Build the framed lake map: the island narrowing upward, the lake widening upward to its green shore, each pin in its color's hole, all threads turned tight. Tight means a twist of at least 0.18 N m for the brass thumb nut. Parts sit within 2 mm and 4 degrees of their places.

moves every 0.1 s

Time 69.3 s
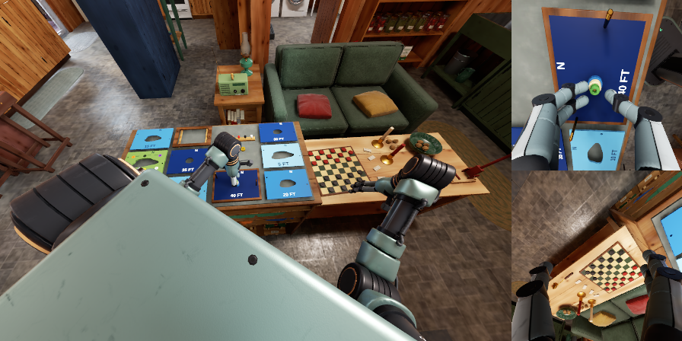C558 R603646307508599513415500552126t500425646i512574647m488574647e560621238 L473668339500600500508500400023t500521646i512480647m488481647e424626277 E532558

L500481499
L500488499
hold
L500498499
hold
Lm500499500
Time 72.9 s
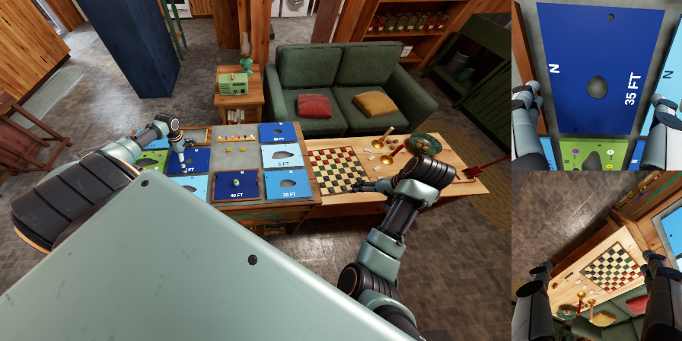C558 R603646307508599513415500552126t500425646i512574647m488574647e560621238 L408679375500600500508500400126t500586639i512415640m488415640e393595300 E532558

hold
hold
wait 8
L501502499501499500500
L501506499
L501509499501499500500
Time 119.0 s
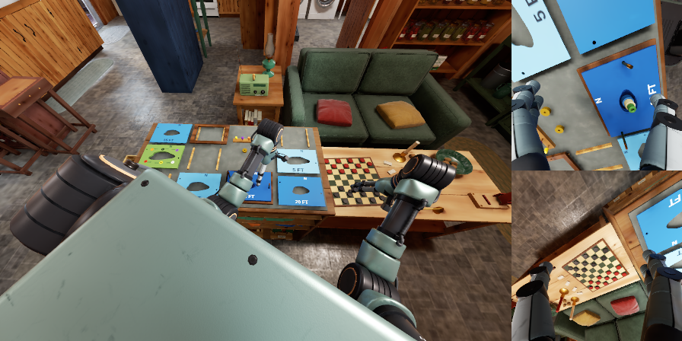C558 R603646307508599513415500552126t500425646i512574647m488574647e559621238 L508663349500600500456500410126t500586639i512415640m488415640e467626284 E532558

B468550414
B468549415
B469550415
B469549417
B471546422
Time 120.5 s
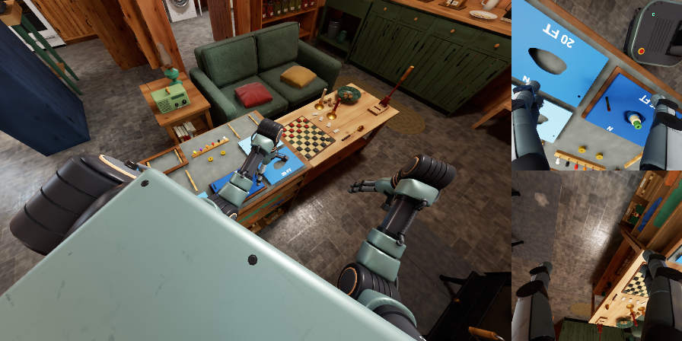C558 R603646307508599513415500552126t500425646i512574647m488574647e560621238 L508663349500600500456500410126t500586639i512415640m488415640e468626284 E532558

hold
hold
hold
hold
hold
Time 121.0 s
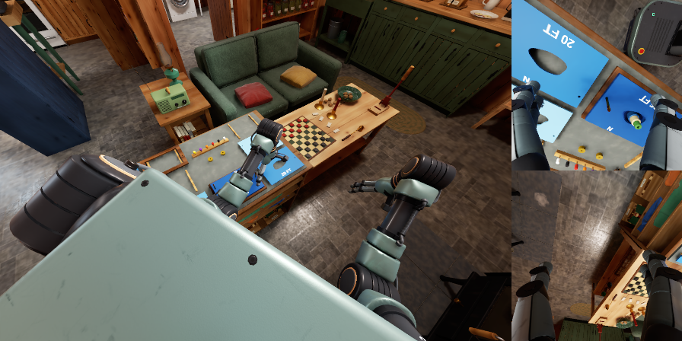C558 R603646307508599513415500552126t500425646i512574647m488574647e560621238 L508663349500600500456500410126t500586639i512415640m488415640e468626283 E532558

hold
L506499506
L512500513
L520503521
L524506526
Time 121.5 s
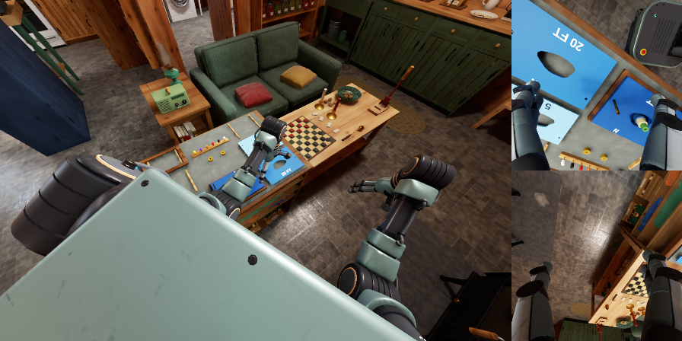C558 R603646307508599513415500552126t500425646i512574647m488574647e560621238 L512664354500600500456500410126t500586639i512415640m488415640e471623288 E532558

L526511528
L523516525500499500500
L517515518501493500500
L509510510501485499500
L505507505501475499500
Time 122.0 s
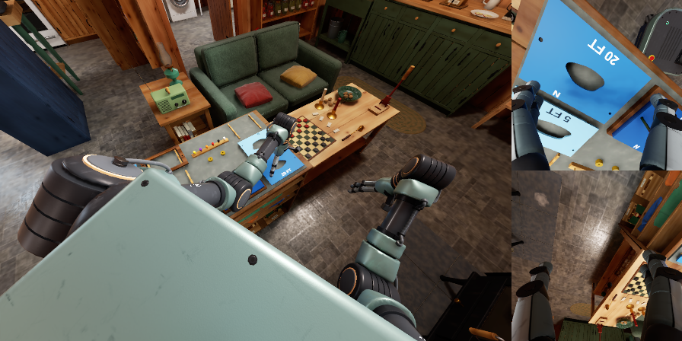C559 R603646307508599513415500552126t500425646i512574647m488574647e559621237 L522671365500600500465500406126t500586639i512415640m488415640e478616299 E532558

L504506504501467500500
L505505505500463500500
L504505505500463500500
L503505504500463500500
L503505503501464500500
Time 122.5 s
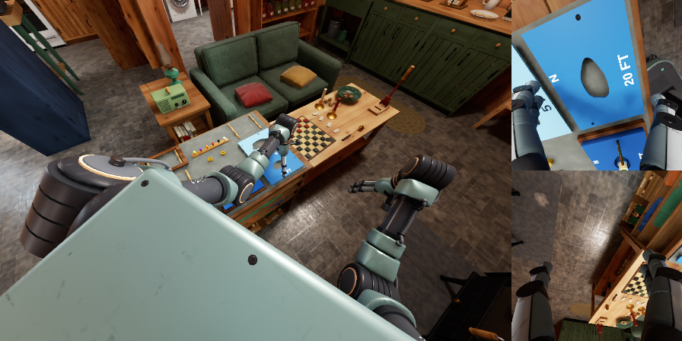C559 R603646307508599513415500552126t500425646i512574647m488574647e560621237 L525674368499600500526500403126t500586639i512415640m488415640e480613302 E532558

L503504502501470500500
L503503502500477499500
L502504501500488499500
L500505501500496500500
L499505499
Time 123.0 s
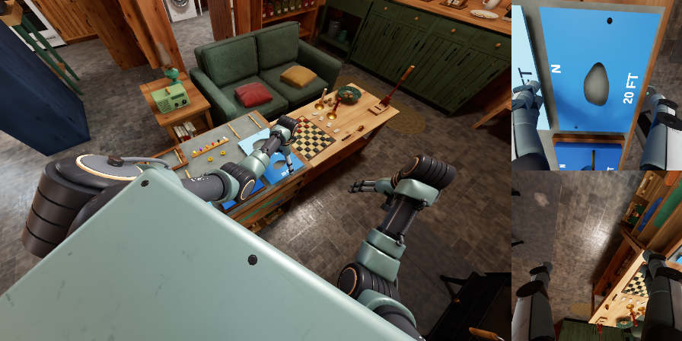C558 R603646307508599513415500552126t500425646i512574647m488574647e560621238 L526677369500600500556500417126t500586639i512415640m488415640e481611304 E532558

L499504499
hold
L500500499
hold
hold
hold
L499499499
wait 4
L499502499501499500500
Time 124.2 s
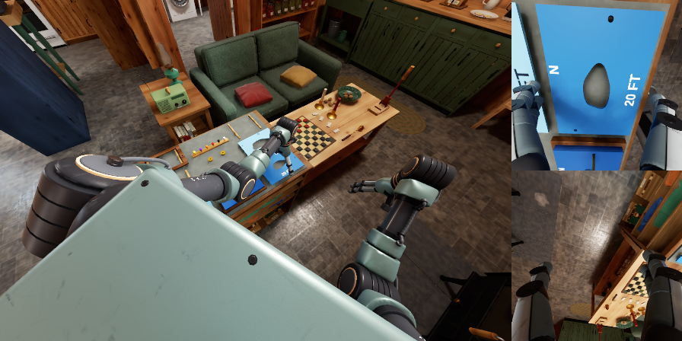C558 R603646307508599513415500552126t500425646i512574647m488574647e560621238 L526679369500600500556500417126t500586639i512415640m488415640e481611304 E532558

L499506499
L499509498501499501500
L499509499
L499508499
L499507499
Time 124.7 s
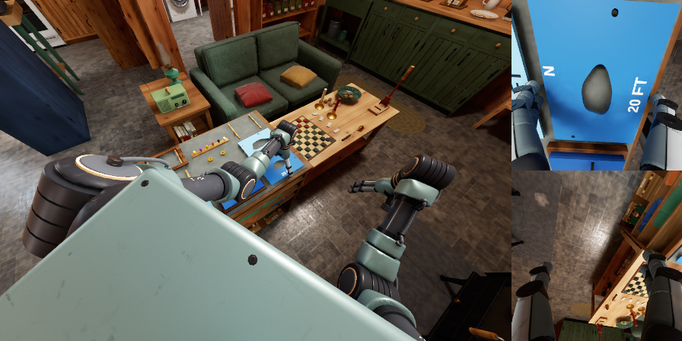C558 R603646307508599513415500552126t500425646i512574647m488574647e560621238 L526683369499600501557501418126t500586639i512415640m488415640e481611304 E532558

L500505499
L500503499
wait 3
L499499499
Lt500497502i500504502m500505503
Lt500496503i500505503m500506504
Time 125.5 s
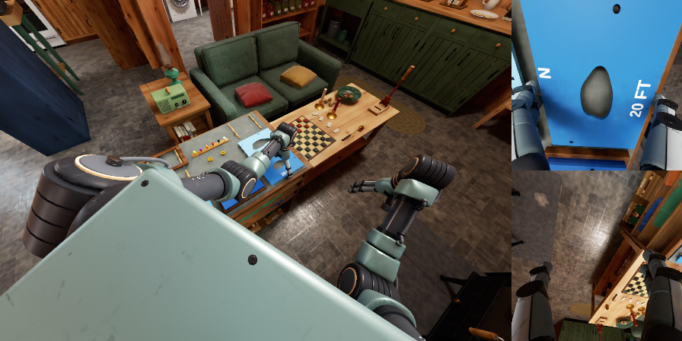C558 R603646307508599513415500552126t500425646i512574647m488574647e560621238 L526685369499600501557501418126t500585639i512416640m488416641e482611304 E532558

Lt500496503m500506504
Lt500499500i500499499m500502501
Lt500496501i500501500m500504501
Lt500493503i500503501m500507502
Lt500491505i500506503m500509504
L499498499
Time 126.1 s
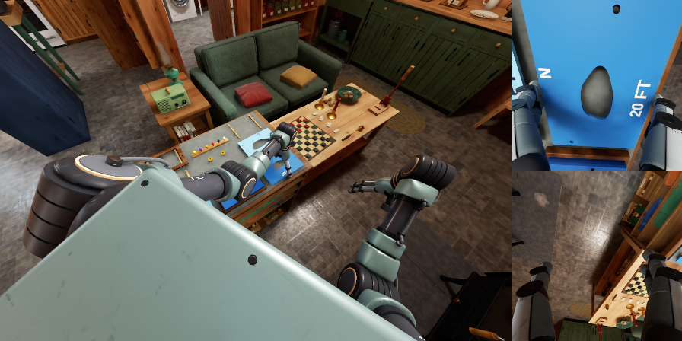C558 R603646307508599513415500552126t500425646i512574647m488574647e560621238 L526685369499600501557502418126t500584640i512418642m488418642e482611305 E532558

L499498499
L499497499
L500496499
L500493499
L500488499
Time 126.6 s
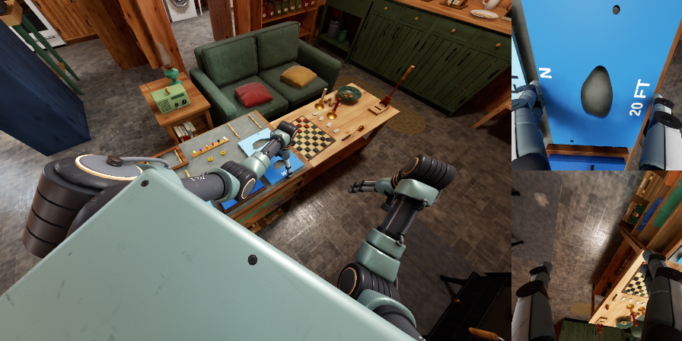C559 R603646307508599513415500552126t500425646i512574647m488574647e560621237 L526683369499600501557502418126t500583641i512419642m488419642e481611304 E532558

L498479498
L495470496
L488461492
L480458488
L466470480
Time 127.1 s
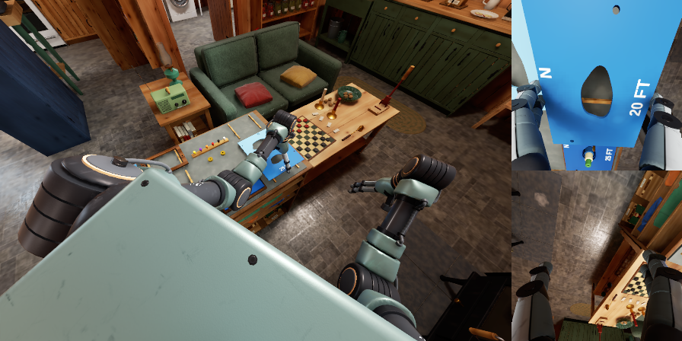C559 R603646307508599513415500552126t500425646i512574647m488574647e559621237 L520667366499600502557502418126t500583641i512419642m488419642e478616299 E532558

L456488473
L449498468
L449498469499501500500
L448498469
L448498469499500500500
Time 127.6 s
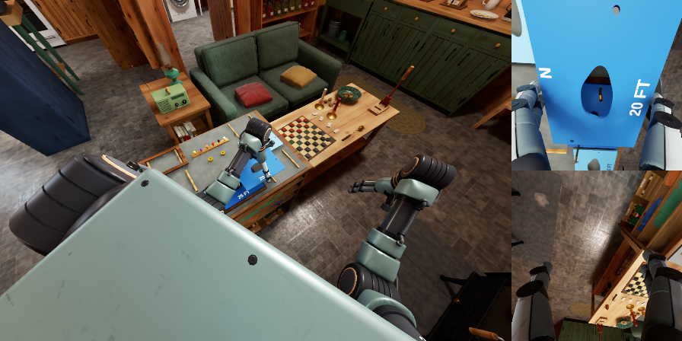C558 R603646307508599513415500552126t500425646i512574647m488574647e560621238 L495665350500600501556501417126t500583641i512419642m488419642e458627286 E532558

L451499470
L455499472499500500500
L461499475
L470499481
L480502488
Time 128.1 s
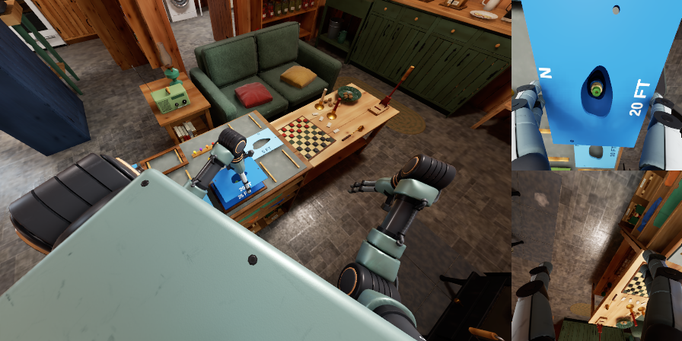C558 R603646307508599513415500552126t500425646i512574647m488574647e560621238 L476665338500600500557500418126t500583641i512419642m488419642e431627278 E532558

L489506493
L496505497
hold
hold
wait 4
L501499499
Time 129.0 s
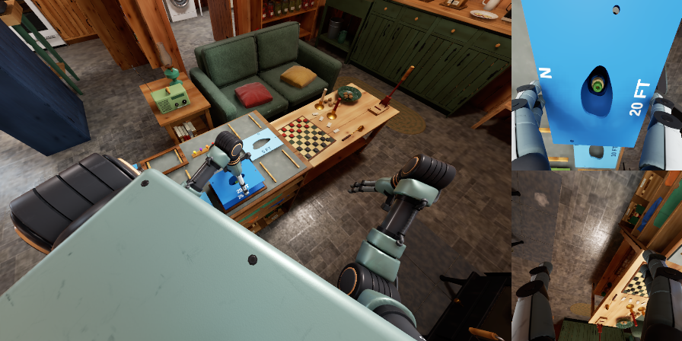C558 R603646307508599513415500552126t500425646i512574647m488574647e560621238 L474667337500600500557500418126t500583641i512419642m488419642e426626276 E532558

hold
hold
L500498499
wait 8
L500502498
L500504498
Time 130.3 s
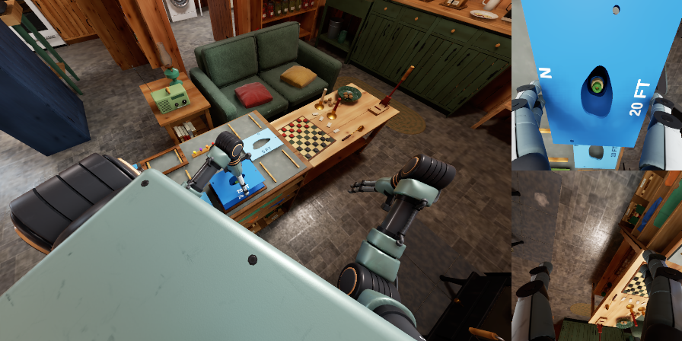C558 R603646307508599513415500552126t500425646i512574647m488574647e560621238 L474668337500600500557500418126t500583641i512419642m488419642e427626276 E532558

L499505498
L499504499
L500504499
L500504499
hold
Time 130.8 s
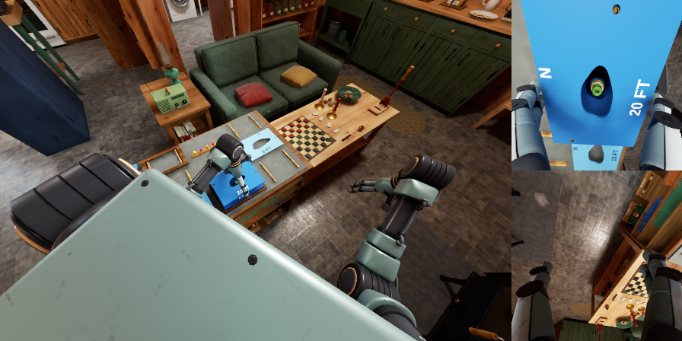C558 R603646307508599513415500552126t500425646i512574647m488574647e560621238 L474670337500600500557500418126t500583641i512419642m488419642e427627275 E532558

hold
hold
L500506499
L500514499
L500519498
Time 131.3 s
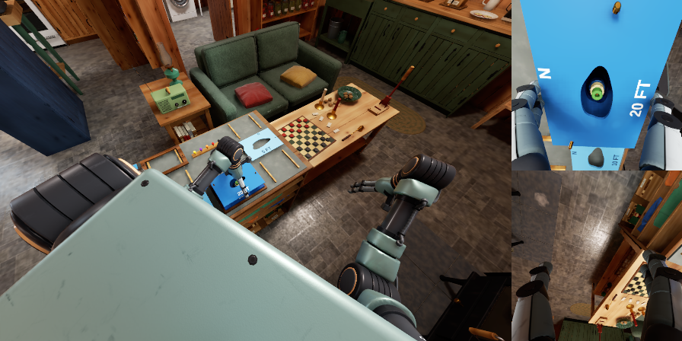C558 R603646307508599513415500552126t500425646i512574647m488574647e560621238 L474674338500600500557500418126t500584641i512418641m488418642e428627274 E532558

L500519498
L500518498
L501512498t500497501i500503501m500506502
L500508498t500498501i500501501m500502501
Lt500499500i500499499m500499499
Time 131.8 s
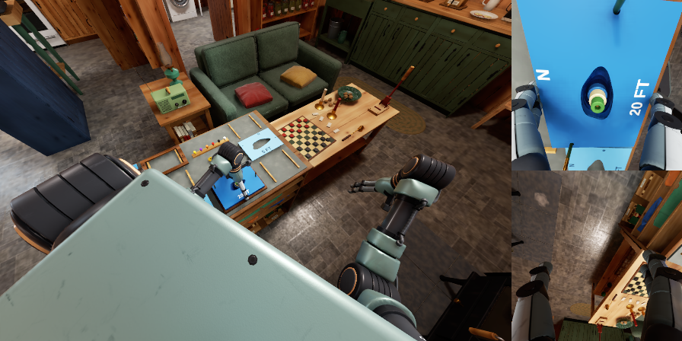C558 R603646307508599513415500552126t500425646i512574647m488574647e560621238 L474680337500600499557499418126t500584641i512417641m488417642e429627273 E532558

Lt500500499i500498499m500498499
Lt500502499i500497498m500497498
Lt500503498i500496497m500496497
Lt500505496i500495496m500495496
Lt500504497i500497498
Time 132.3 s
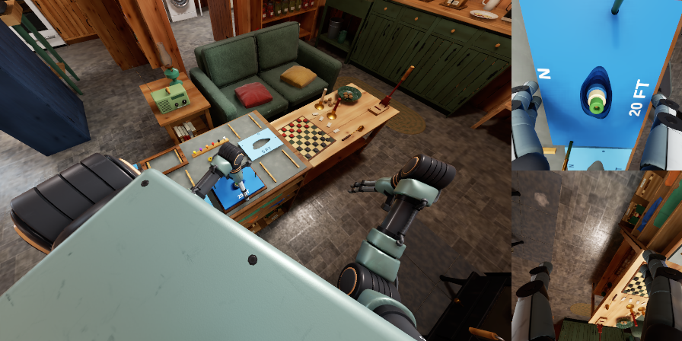C558 R603646307508599513415500552126t500425646i512574647m488574647e560621238 L474680337500600500557500418126t500587637i512413638m488412638e429628272 E532558

Lm500498499
hold
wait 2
L500488499
L500476499t500497503i500503503m500504503
L498463501t500498501i500502501
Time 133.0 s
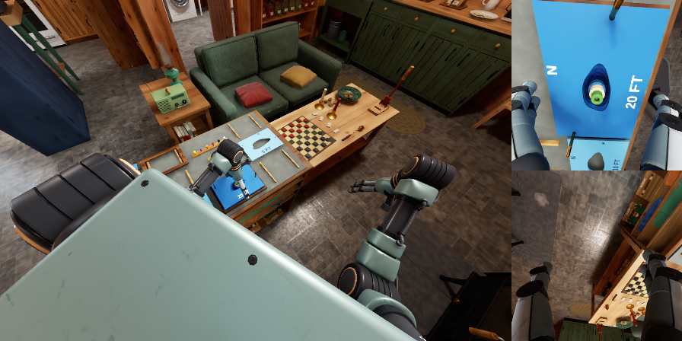C558 R603646307508599513415500552126t500425646i512574647m488574647e560621238 L474674337500600500557500418126t500588637i512412638m488412639e428627273 E532558

L493459502t500497502i500503502
L477469509m500502501
L461485515m500501500
L451496519
L450499519
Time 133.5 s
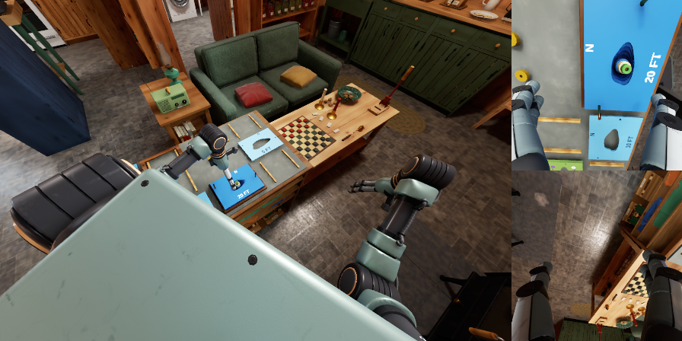C558 R603646307508599513415500552126t500425646i512574647m488574647e560621238 L458664344499600500557500418126t500586639i512415640m488415640e407615285 E532558

L450499519
L451499519
L451499520
L452503519
L454510518
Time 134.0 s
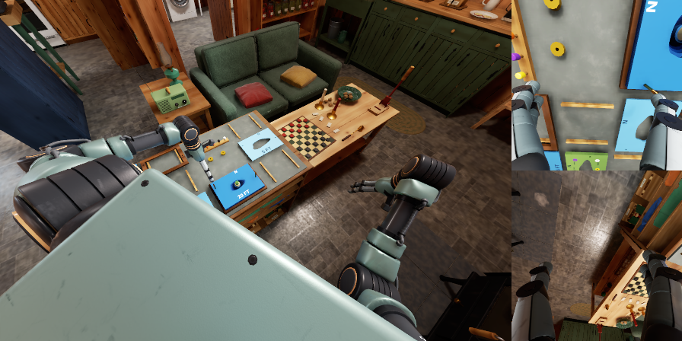C558 R603646307508599513415500552126t500425646i512574647m488574647e560621238 L433666354500600500557500418126t500586639i512415640m488415640e384584297 E532558

L461518515
L470519511
L480516507
L490508503
hold
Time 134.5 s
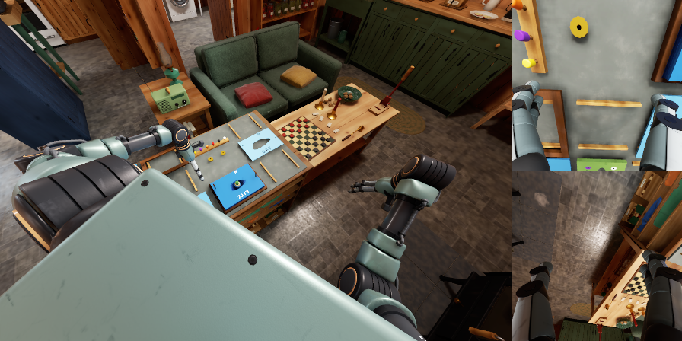C558 R603646307508599513415500552126t500425646i512574647m488574647e561621238 L422674359500600500557500418126t500586639i512415640m488415640e384583296 E532558

hold
hold
L500499498
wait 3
L500498498 B497501500
B489505500
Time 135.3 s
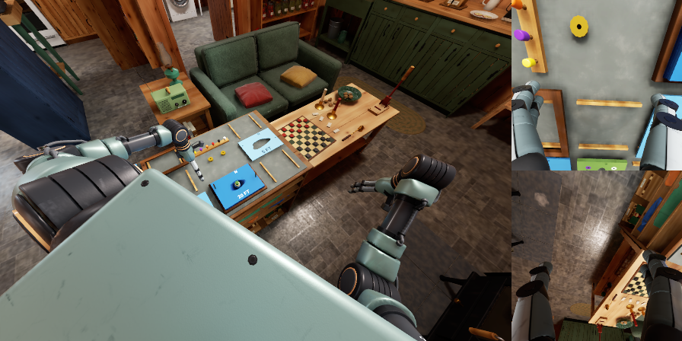C559 R603646307508599513415500552126t500425646i512574647m488574647e560621237 L422674358500600500557500418126t500586639i512415640m488415640e383583296 E532558

B477510500
B464516500
B453521500
B445525500
B441527500
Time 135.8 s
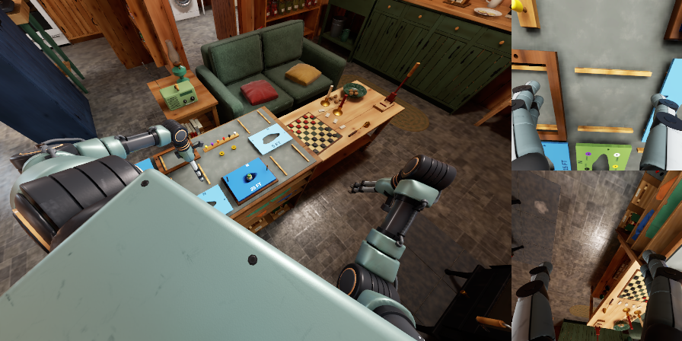C559 R603646307508599513415500552126t500425646i512574647m488574647e560621237 L421673358500600500557500418126t500586639i512415640m488415640e383582296 E532558

B438527501
B440526500
B445524500
B452522500
B460518501
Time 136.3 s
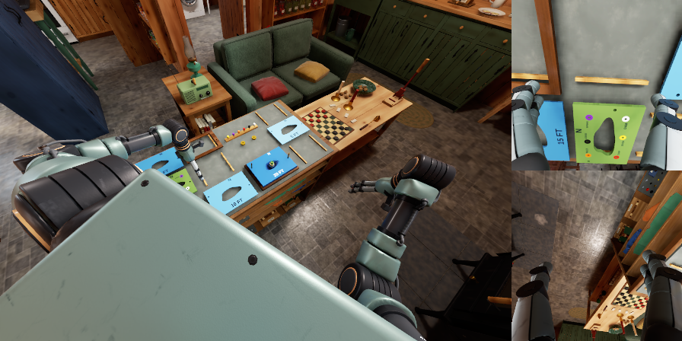C558 R604646307508599513415500552126t500425646i512574647m488574647e561621238 L422673359500600500557500417126t500586639i512415640m488415640e384583297 E532558

B473512500
B486506500
hold
hold
hold
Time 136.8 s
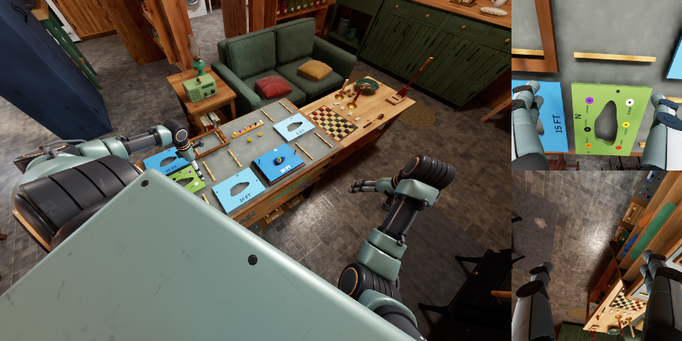C558 R604646307508599513415500552126t500425646i512574647m488574647e561621238 L422673358500600500557500418126t500586639i512415640m488415640e384583296 E532558

hold
hold
hold
hold
hold
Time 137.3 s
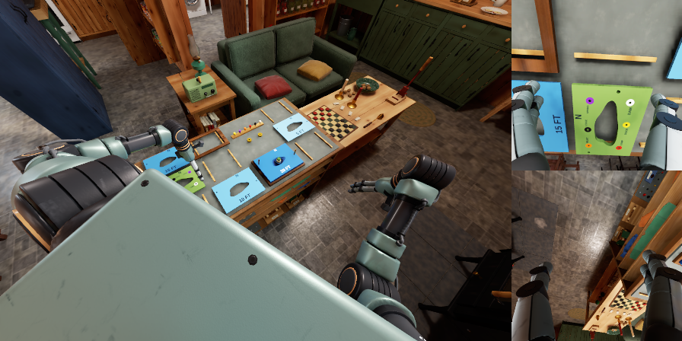C558 R603646307508599513415500552126t500425646i512574647m488574647e561621238 L422674358500600500557500418126t500586639i512415640m488415640e384583297 E532558

hold
hold
L488499503
L475500507
L461501512
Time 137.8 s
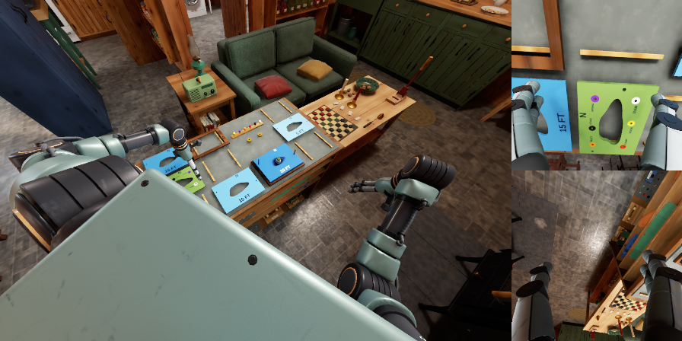C558 R603646307508599513415500552126t500425646i512574647m488574647e560621238 L417674360500600500557500417126t500586639i512415640m488415640e383580297 E532558

L454502515
L450502517
L448502517
L452501515
L457501513
